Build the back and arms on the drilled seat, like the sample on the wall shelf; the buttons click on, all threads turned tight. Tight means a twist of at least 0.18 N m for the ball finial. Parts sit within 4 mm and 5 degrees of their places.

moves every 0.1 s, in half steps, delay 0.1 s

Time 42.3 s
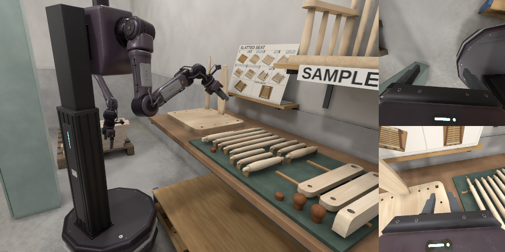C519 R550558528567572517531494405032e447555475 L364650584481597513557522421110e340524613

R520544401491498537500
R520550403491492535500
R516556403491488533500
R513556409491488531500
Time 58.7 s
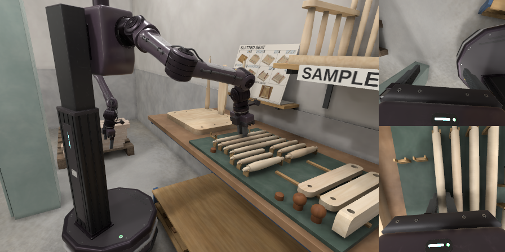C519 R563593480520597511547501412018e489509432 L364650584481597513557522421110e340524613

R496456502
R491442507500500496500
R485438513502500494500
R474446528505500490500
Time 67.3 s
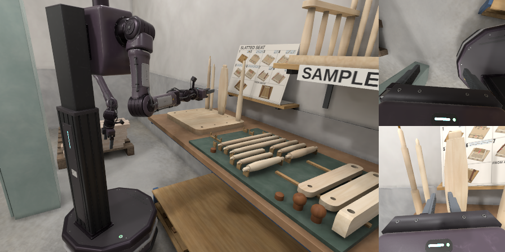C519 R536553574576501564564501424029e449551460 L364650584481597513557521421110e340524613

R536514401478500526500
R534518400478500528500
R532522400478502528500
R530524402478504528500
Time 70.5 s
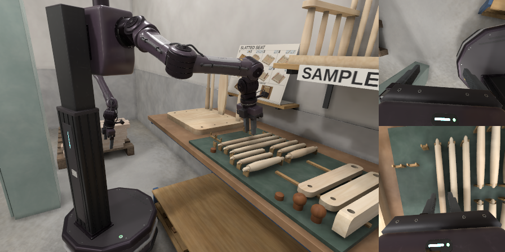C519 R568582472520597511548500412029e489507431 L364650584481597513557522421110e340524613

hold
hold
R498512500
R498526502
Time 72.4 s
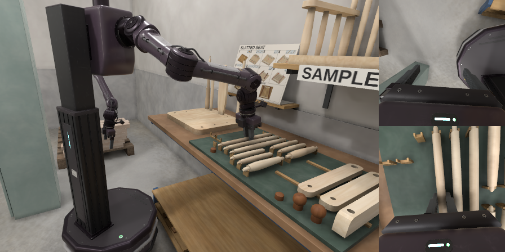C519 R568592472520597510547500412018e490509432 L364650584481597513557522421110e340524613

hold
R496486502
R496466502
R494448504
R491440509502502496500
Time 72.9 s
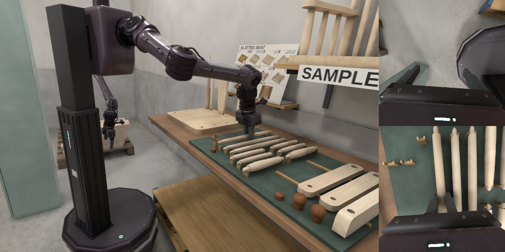C519 R567586473520597511548500412018e489508431 L364650584481597513557522421110e340524613

R482442521505502492500
R469450534507502489500
R458454549511504485500
R449454562514506481500e445530482
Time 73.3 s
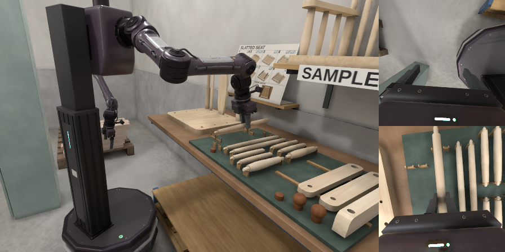C519 R562575480528595516546501411018e481512428 L364650584481597513557522421110e340524613

R444454570516504477500e441530485
R444454576516504475500e441534489
R448452578518502473500e442534495
R453450583518498471500
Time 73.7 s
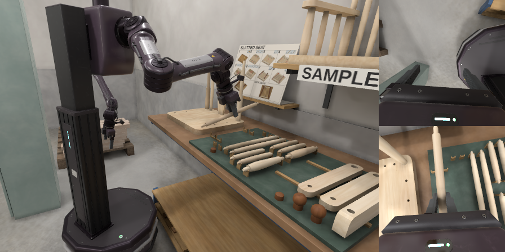C519 R550565496546585525543503410018e468519426 L364650584481597513557522421110e340524613

R461450583518496469500
R469452582520494470500
R476456580520492470500
R480458579520490470500e451524508
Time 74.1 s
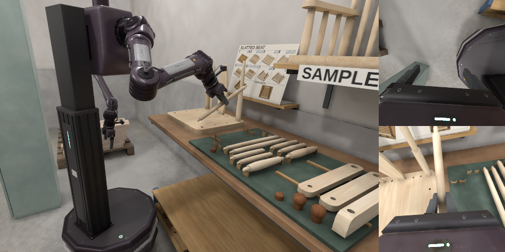C519 R544555515562569538548505412018e456526428 L364650584481597513557522421110e340524613

R486458577520488472500e459520509
R490460573520488472500e469520514
R492462576522488472500
R490464577522488470500
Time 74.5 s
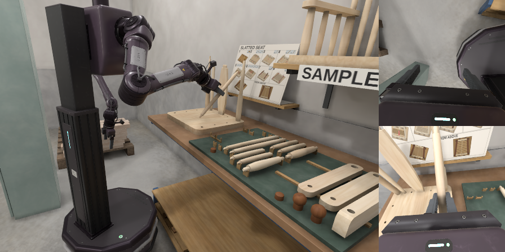C519 R541547532571547553556508418018e450531431 L364650584481597513557522421110e340524613

R489466581522492470500
R491472586522496470500
R491478590520498470500
R489482593520500470500
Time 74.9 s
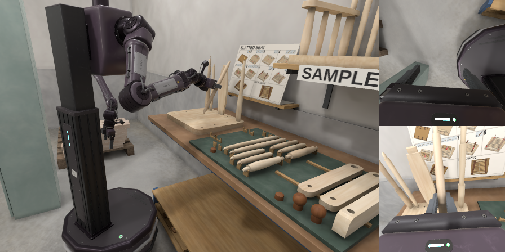C519 R540541551576521561562507422018e449541442 L364650584481597513557522421110e340524613

R488490595518504469500
R488496597516508469500
R486500595516508469500
R487502593514508471500
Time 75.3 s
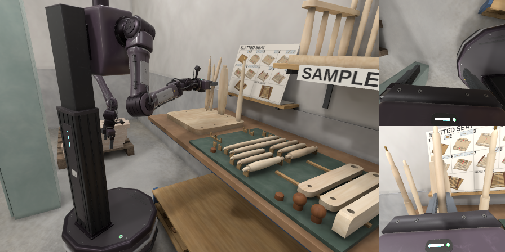C519 R538540573581495559559503419018e449552464 L364650584481597513557521421110e340524613

R493504584512508475500
R504506571510506481500
R520510556505504488500
R533514541502502494500
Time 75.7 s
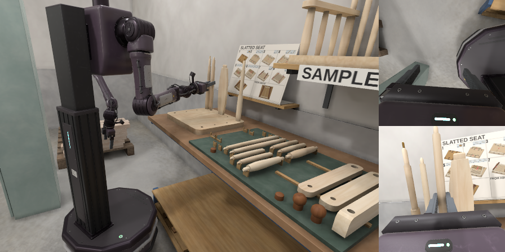C519 R539542589581478554555500417018e451555483 L364650585481597513557521421110e340524613

R538514529
R534512521
R523506512
hold
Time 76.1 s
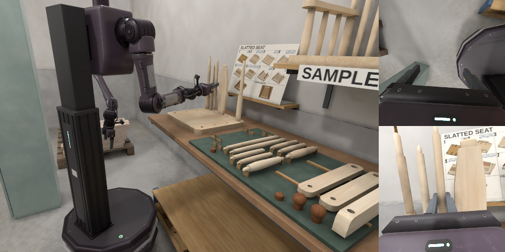C519 R546544595581478554555500417018e455555490 L364650584481597513557521421110e340524613

R500498498
hold
hold
hold
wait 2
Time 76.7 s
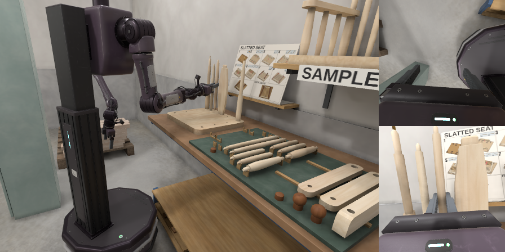C519 R546544595581478554555500417018e455555490 L364650584481597513557521421110e340524613

hold
hold
R500498496
hold
R500498496
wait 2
R500500498
R500504496
R502506496
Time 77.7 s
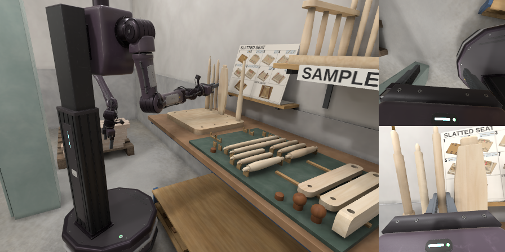C519 R546545595581478554555500417018e455555490 L364650584481597513557521421110e340524613

R502510496
R500510496
R500510498
R500510498
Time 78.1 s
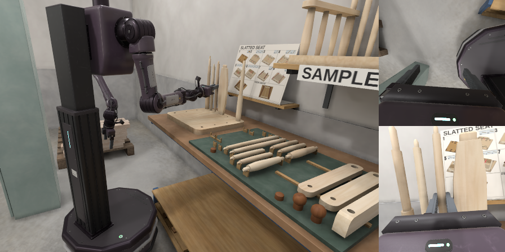C519 R546547594581478554555500417018e455555490 L364650584481597513557521421110e340524613

R500508498
R500510498
R500510498
R500508498
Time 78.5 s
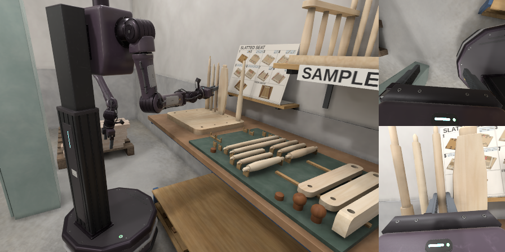C519 R547550594581478554555500417018e455555490 L364650584481597513557521421110e340524613

R500508498
R500510498
R500510498
hold
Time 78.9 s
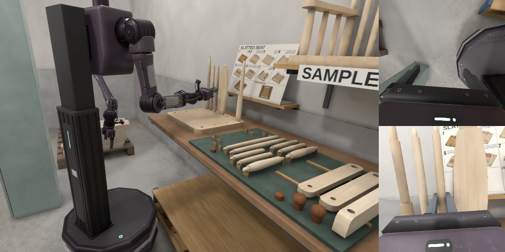C519 R547551595581477554555500417018e455555491 L364650584481597513557521421110e340524613

hold
R502500498500500500500
hold
R500500498
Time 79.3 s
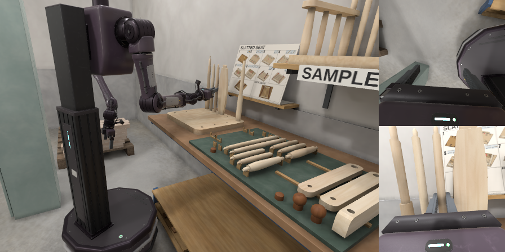C519 R547551595581477554555500417018e455555491 L364650584481597513557521421110e340524613

hold
hold
R500498498
hold
hold
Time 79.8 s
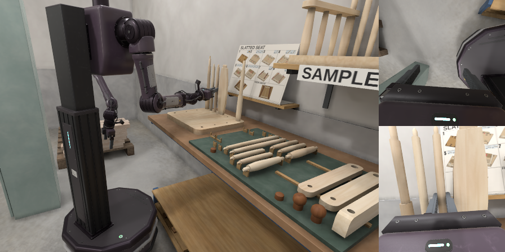C519 R547551595581477554555500417018e455555491 L364650584481597513557521421110e340524613

hold
R500498496500500500511
hold
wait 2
R494498496
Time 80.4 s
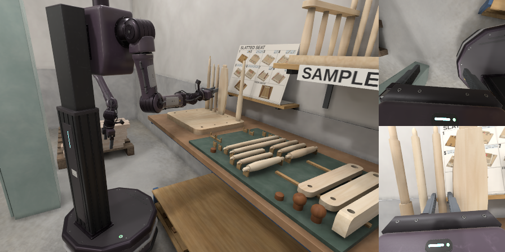C519 R547551595581477554555500417029e455555491 L364650584481597513557521421110e340524613

R479500488
R464500479
R452496472
R452492472
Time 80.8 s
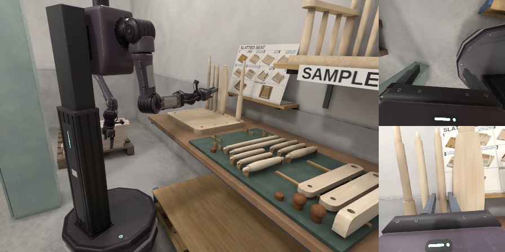C519 R541551592581478554555500417029e450556486 L364650584481597513557521421110e340524613

R464494471500500502500
R480500468498500504500
R501506458495498508500
R520512445491496513500
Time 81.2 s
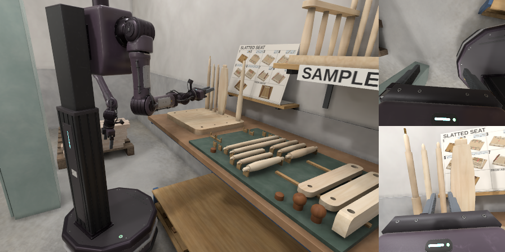C519 R535551585582480554555500417029e447555477 L364650584481597513557521421110e340524613

R538516431484496521500
R548522422482496525500
R553524416482496525500
R553524412480496524500
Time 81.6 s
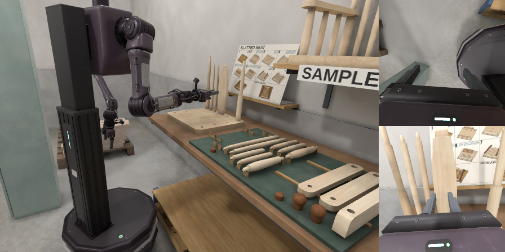C519 R543556570582500558558499418029e450551462 L364650584481597513557521421110e340524613

R551522412480498526500
R545520409480500526500
R542520405478500526500
R538520403478500528500
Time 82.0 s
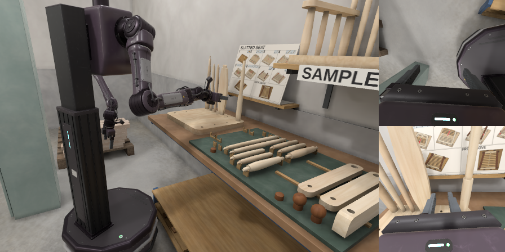C519 R554561550578525557559499419029e456543446 L364650584481597513557522421110e340524613

R534518402480504528500
R530516400480506528500
R524516398478506528500e523460462
R522516397478506528500
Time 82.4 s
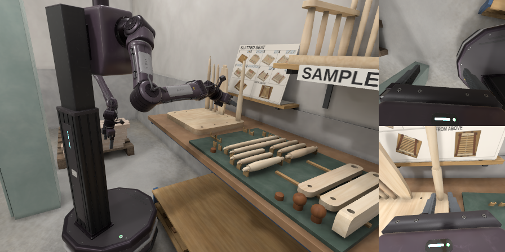C519 R561565528572550549557498418029e460534436 L364650584481597513557522421110e340524613

R520518399480506530500
R518520399482506531500
R516522399482506531500
R514524401481506533500
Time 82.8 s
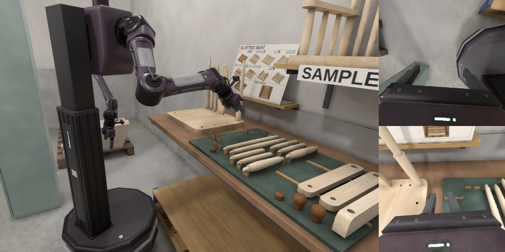C519 R566569506560571537554498416029e466528432 L364650584481597513557522421110e340524613

R514526403481506533500
R514528405481506533500
R514528405481504533500e558452497
R511528407482504531500e560444497
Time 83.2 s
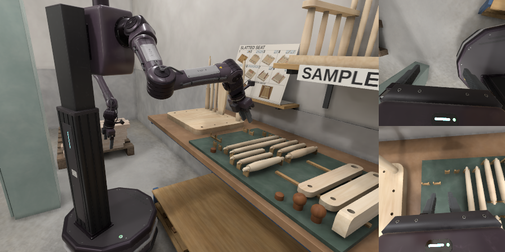C519 R569575484542588524550499413029e477520431 L364650584481597513557522421110e340524613

R511526413484504529500e558434497
R508522424486504525500e556440504
R504516444490502519500e542456507
R501510464493502511500e530468506
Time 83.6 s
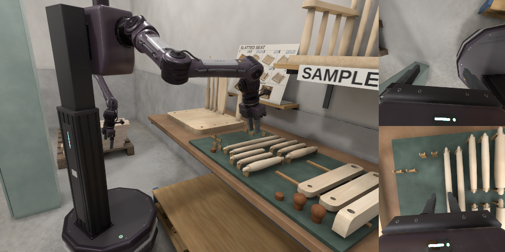C519 R572581466523596513548500412029e488508431 L364650584481597513557522421110e340524613

R499502484
R498498496
R498498500500500500500
R498498500
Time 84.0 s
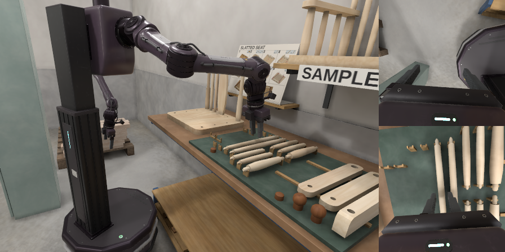C519 R572582463520597511547500412029e490506431 L364650584481597513557522421110e340524613

hold
hold
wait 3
R496498502
hold
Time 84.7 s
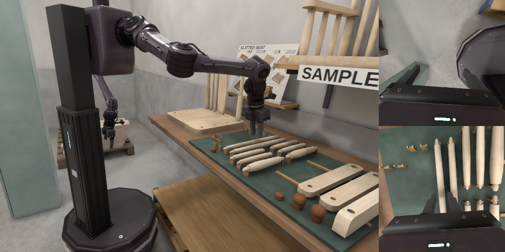C519 R572582463520597511547500412029e490506431 L364650584481597513557522421110e340524613

hold
R496512502
R496528504
R496534502
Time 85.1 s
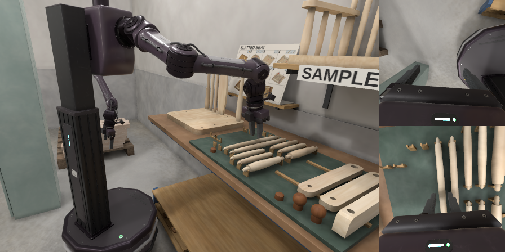C519 R572585464520597511547500412029e490506432 L364650584481597513557522421110e340524613

R496532500
R496530500
R496524500
R498512500
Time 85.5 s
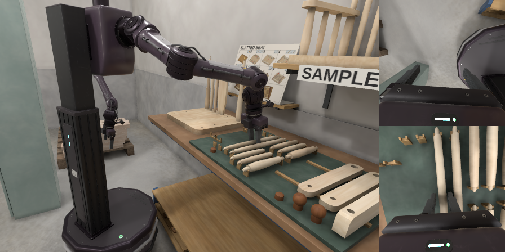C519 R572592464520597511547500412029e490508432 L364650584481597513557522421110e340524613

hold
hold
R496496500500500500471
hold
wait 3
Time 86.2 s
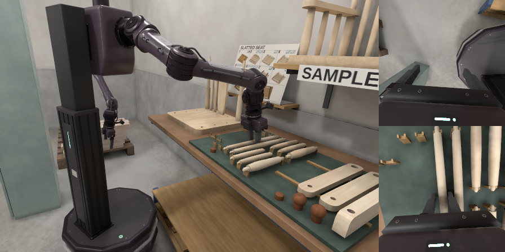C519 R572592464520597511547500412029e490508433 L364650584481597513557522421110e340524613

hold
hold
hold
R496494504
R496478504
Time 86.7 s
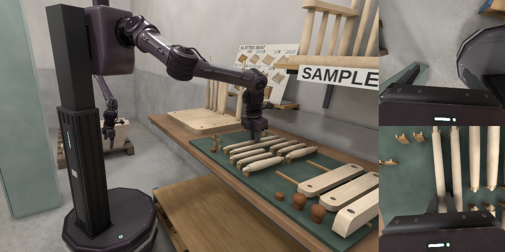C519 R572592464520597510547500412018e490508432 L364650584481597513557522421110e340524613

R496454504
R495436510502498496500
R497432518505498492500
R496442530507500487500
